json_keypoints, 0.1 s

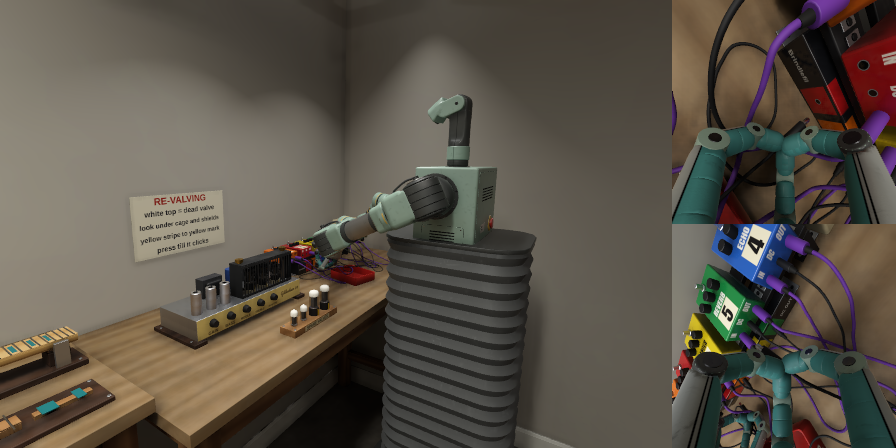R 571 -317 121, 63 0 -78, -78 0 -63, 1, tips 0 -8 129, 8 2 134, -8 2 134. L 601 -99 30, 57 -1 -82, 82 -3 57, 0, tips 0 6 129, 8 -4 133, -9 -4 133. Base. Camera -266 1106 482, 54 -82 -17, -84 -55 1
{"right": {"points": [495.2, -316.6, 213.9, 578.7, -316.7, 127.0, 562.5, -316.6, 114.0], "thumb": [0.0, -8.1, 129.0], "index": [8.1, 1.8, 134.0], "middle": [-8.3, 2.5, 133.6]}, "left": {"points": [532.1, -97.1, 128.6, 609.4, -99.0, 36.3, 592.7, -98.3, 24.5], "thumb": [0.0, 5.9, 128.9], "index": [8.4, -4.0, 132.5], "middle": [-8.8, -3.6, 133.0]}, "base": [0.0, 0.0, 0.000]}

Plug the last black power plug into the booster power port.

{"right": {"points": [495.4, -316.7, 214.1, 578.7, -316.8, 127.1, 562.7, -316.7, 114.2], "thumb": [0.0, -2.0, 125.1], "index": [-10.3, -5.9, 118.4], "middle": [9.0, -5.0, 118.3]}, "left": {"points": [535.4, -96.0, 119.3, 612.3, -98.6, 26.7, 596.0, -98.0, 15.2], "thumb": [0.0, -1.5, 125.1], "index": [-7.1, 4.0, 119.0], "middle": [7.0, 4.3, 119.5]}, "base": [0.1, 0.1, 0.000]}
